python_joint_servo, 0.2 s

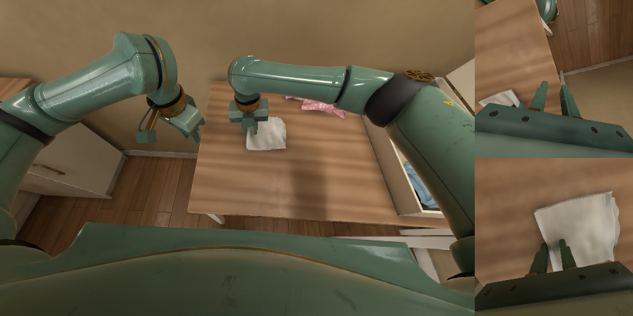R joints 89 10 -92 85 113 -112 -69, 495 -22 15, 0 -12 -99, 3 -99 12, 23. L joints 75 40 -64 129 124 -133 100, 405 144 99, 5 -5 -100, 50 86 -2, 26. Torso joints 247. Base. Head 3 64. Camera 168 4 460, 44 2 -90, 6 -100 0
right.servo_j([1.553, 0.173, -1.608, 1.480, 1.967, -1.949, -1.211])
right.gripper.move(0.023)
left.servo_j([1.309, 0.703, -1.119, 2.248, 2.173, -2.314, 1.741])
left.gripper.move(0.026)
torso.move(0.247)
base.move(0.000, 0.000, 0.000)
head.move(0.057, 1.109)

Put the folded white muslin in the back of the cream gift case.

right.servo_j([1.559, 0.165, -1.628, 1.467, 1.979, -1.970, -1.201])
right.gripper.move(0.019)
left.servo_j([1.312, 0.701, -1.120, 2.246, 2.174, -2.314, 1.743])
